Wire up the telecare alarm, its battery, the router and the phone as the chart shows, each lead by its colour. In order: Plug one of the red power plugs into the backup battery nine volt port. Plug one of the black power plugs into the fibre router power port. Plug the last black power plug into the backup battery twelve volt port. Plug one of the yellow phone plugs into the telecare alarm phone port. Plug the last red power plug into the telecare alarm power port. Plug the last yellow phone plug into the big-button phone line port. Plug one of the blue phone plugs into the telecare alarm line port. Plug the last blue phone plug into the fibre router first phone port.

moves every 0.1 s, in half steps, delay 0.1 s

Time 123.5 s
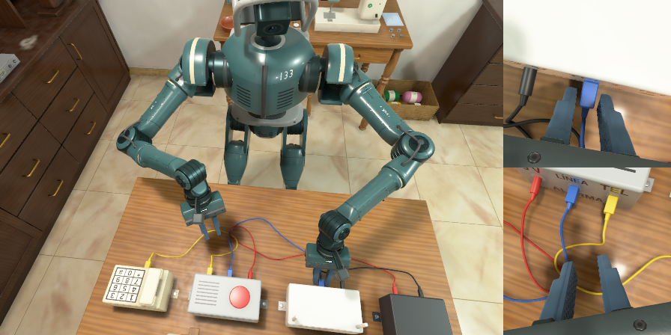C556 R468693322516591462408500461024e404667388 L546711293496590457400500510028e605648364

hold
hold
R501500503500500500512 L501496503
R500498509 L500490509
R502496520 L501478518
R504492537502500501500 L501464527
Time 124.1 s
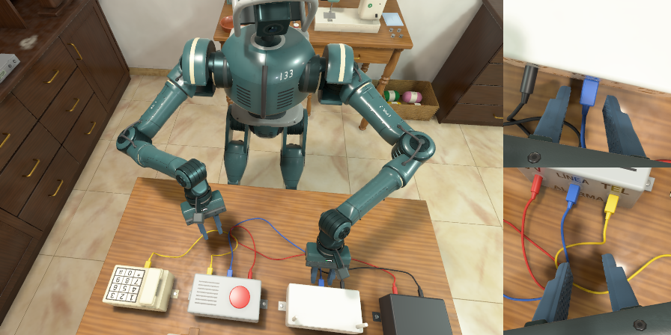C556 R468693324516591462408500461036e403667389 L546710294496590457400500510036e606647365

R503488549 L504456537
R504488552502500501500 L503456547
R505490548 L506460555503500499500
R503492532 L507466560
R501496518502500501500 L506470566504500500500
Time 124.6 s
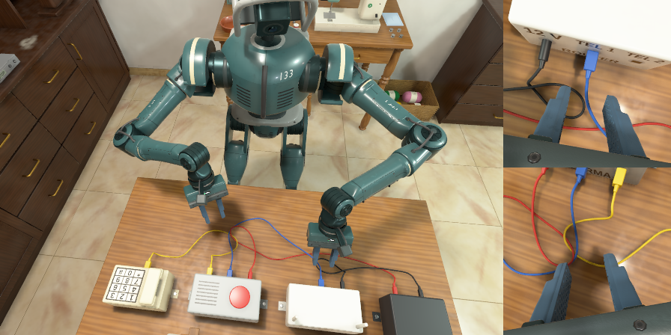C556 R469690335515592463408500461036e401666391 L547699305496590457400500510036e612643369

R501500507 L507474569
L506474566504500500500
L505476563e523484521
R500500500 L505480554503500499500e517482516
L504486537503500499500
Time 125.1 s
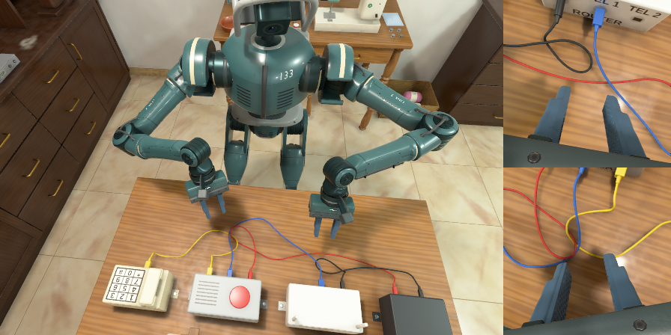C556 R469690337515592464408500461036e400666392 L549691323496591460401500510036e620640375

L502494520
L500498509
hold
L500500500
hold
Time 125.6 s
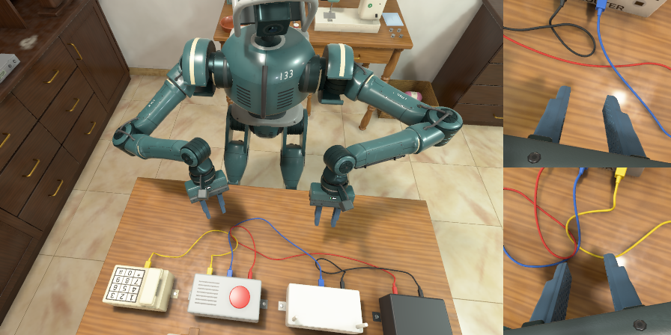C556 R469690337515592464408500461036e400666392 L549689328496592460401500510036e622638377

hold
hold
L499500497
hold
hold
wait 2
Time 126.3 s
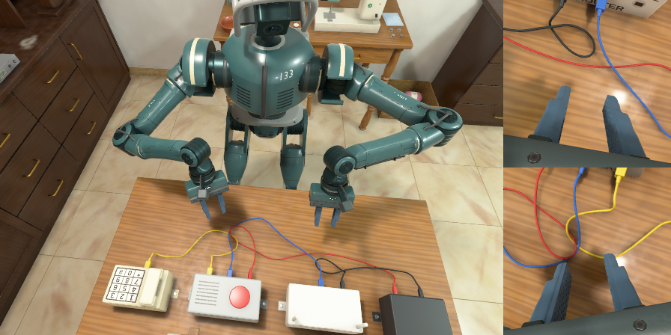C556 R470690337515592464408500461036e400666392 L549689328496592461401500510036e622638377

hold
hold
hold
hold
hold
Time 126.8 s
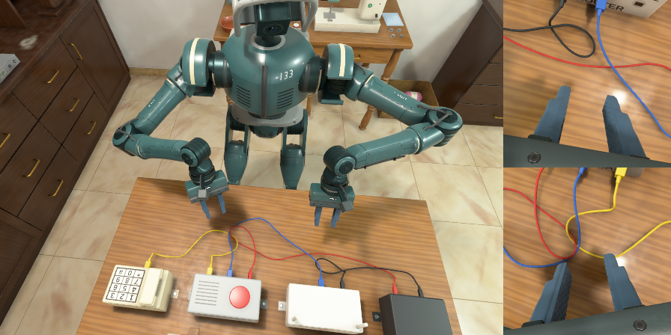C556 R470690337515592464408500461036e400666392 L549689328496592461401500510036e622638377

done
